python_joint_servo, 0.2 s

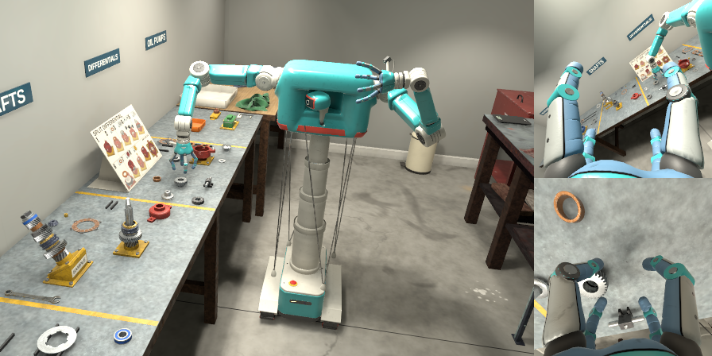R joints -11 91 -25 96 86 -54 -112, 261 -611 63, 1 -1 -100, -44 90 -1, 72, tips 0 -43 123, 43 0 123, 0 43 123, -44 0 123. L joints 54 41 -3 108 -66 71 -104, 417 116 566, 2 -99 -14, -99 -4 12, 126, tips 0 73 123, 73 0 123, 0 -73 123, -73 0 123. Torso joints 559. Base. Camera 2129 -12 957, -90 -10 -43, -14 99 6
right.servo_j([-0.187, 1.589, -0.444, 1.680, 1.509, -0.936, -1.958])
right.gripper.move(0.072)
right.move_thumb(0.000, -0.043, 0.123)
right.move_index(0.043, 0.000, 0.123)
right.move_middle(0.000, 0.043, 0.123)
right.move_ring(-0.044, 0.000, 0.123)
left.servo_j([0.944, 0.710, -0.053, 1.889, -1.158, 1.245, -1.809])
left.gripper.move(0.126)
left.move_thumb(0.000, 0.073, 0.123)
left.move_index(0.073, 0.000, 0.123)
left.move_middle(0.000, -0.073, 0.123)
left.move_ring(-0.073, 0.000, 0.123)
torso.move(0.559)
base.move(0.000, 0.000, 0.000)

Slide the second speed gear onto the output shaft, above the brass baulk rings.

right.servo_j([-0.143, 1.599, -0.467, 1.780, 1.350, -0.957, -1.818])
